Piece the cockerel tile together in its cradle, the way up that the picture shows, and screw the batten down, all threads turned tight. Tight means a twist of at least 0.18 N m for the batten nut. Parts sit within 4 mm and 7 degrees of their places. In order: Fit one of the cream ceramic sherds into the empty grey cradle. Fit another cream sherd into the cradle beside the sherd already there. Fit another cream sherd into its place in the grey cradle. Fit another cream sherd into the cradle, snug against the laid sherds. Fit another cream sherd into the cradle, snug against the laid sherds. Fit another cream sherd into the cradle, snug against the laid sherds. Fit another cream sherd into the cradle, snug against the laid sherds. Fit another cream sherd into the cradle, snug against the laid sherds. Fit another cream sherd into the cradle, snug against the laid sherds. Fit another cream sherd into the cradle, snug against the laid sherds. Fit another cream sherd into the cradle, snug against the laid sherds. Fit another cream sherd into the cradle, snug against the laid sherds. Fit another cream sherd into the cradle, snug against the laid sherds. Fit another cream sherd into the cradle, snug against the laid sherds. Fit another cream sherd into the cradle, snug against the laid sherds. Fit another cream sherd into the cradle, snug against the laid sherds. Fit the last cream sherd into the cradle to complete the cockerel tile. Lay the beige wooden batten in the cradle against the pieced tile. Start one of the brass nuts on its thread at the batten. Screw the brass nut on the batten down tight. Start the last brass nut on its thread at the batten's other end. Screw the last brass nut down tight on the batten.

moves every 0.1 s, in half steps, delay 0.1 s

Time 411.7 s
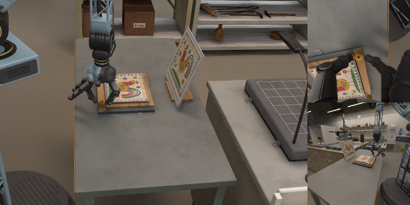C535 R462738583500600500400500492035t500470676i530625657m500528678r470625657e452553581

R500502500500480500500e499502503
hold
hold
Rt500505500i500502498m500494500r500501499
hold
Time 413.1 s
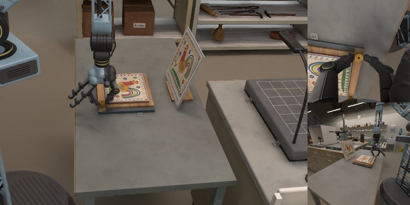C535 R463738583500600500403500474024t500476676i530625657m500523679r470626656e452554582

Rt500504496m500495497
R497500499500508500500t500504497
R497498499500548500500
R500498500500590500500
R499498498500610500500
R500500500500614500500
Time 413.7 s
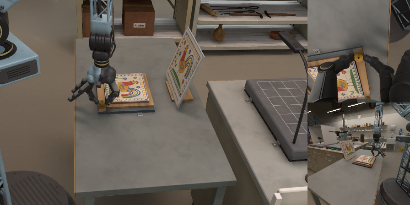C535 R462738583500600500405500531023t500476674i530625657m500522677r470626656e453554581

R500500500500614500500
R500500500500612500500
R500500500500612500500
R500500500500612500500
R500500500500612500500
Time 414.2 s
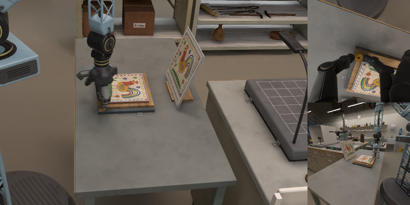C535 R463738583500600500483500599023t500476674i530625656m500522677r470626656e452554581

R500500500501612502500
R500500500501612502500t500498503m500500501
R499500498500612500500t500498505m500500502
R500500500500612500500t500500505
R498500501500612500500t500500503m500497501
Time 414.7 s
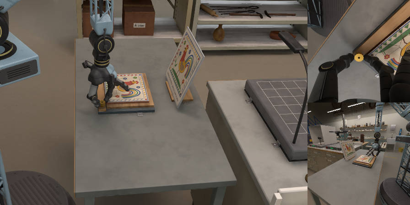C535 R462738583500600500579500561026t500474678i530625656m500524679r470626656e453554580

R499500498500612500500t500501499m500496499
R500500500500612500500t500501497m500495497
R500500500500612500500m500497497
R500500500500612500500t500501497
R498500501500612500500t500501497m500497497
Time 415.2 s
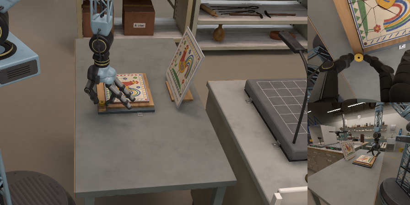C535 R463738583500600500591500459025t500475676i530625656m500523678r470626656e453554580

R498500501500612500500t500502497
R500498500500612500500m500496499
R500498500500612500500t500502500
R500500500500612500500t500502502m500496502
R500500500500604500500
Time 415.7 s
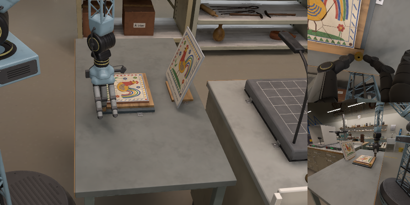C535 R462738583500600500506500400024t500475675i530625656m500523678r470626656e453554579

R500500500500564500500e503500493
R500500500500522500500
hold
hold
R502500499500496500500t500500499i500501499m500500499
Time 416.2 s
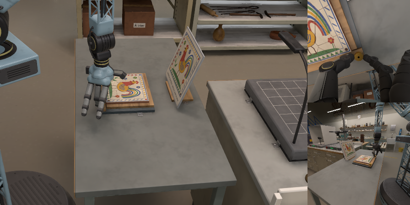C535 R462738583500600500477500403024t500475676i530625656m500523679r470626656e453553578

R502498499500486500500t500500499i500501500m500500501
R500496500500448500500t500499500m500501500
R500496500500408500500
R498496501500390500500t500499500i500500501m500501499
R500498500500388500500t500498500i500501500m500502500
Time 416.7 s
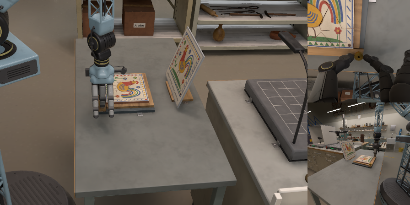C535 R462737583500600500536500407027t500474676i530626656m500524679r470626656e452553580

R500500500500388500500t500495500i500499501m500505500
R500500500500388500500m500506499r500499501
R500500500500388500500t500497500m500503499
R500500500500388500500t500499500
R500500500500388500500
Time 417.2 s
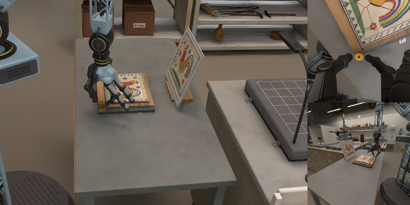C535 R462737583500600500599500488036t500469676i530625657m500529678r470625656e452553580

R499500498500390500500
R499500498500390500500m500499500
R500500500500388500500
R500500500500388500500
R500500500500388500500
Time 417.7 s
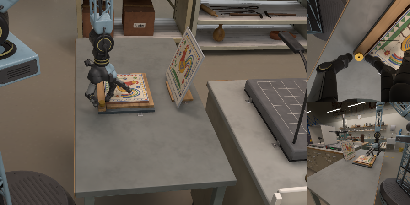C535 R462737583500600500558500582035t500469676i530625657m500528678r470625657e452553580

R500500500500388500500
R500500500500390500500
R500500500500390500500
R500500500500388500500
R500500500500388500500
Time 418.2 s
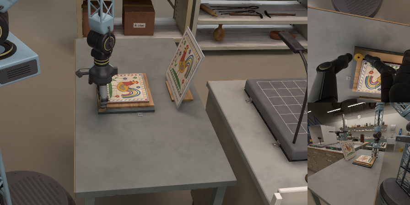C535 R462737583500600500455500589035t500469676i530625657m500528678r470625657e452553580

R500500500500388500500
R500498500500388500500
R500500500500388500500
R502504499500390500500
R500508500500398500500
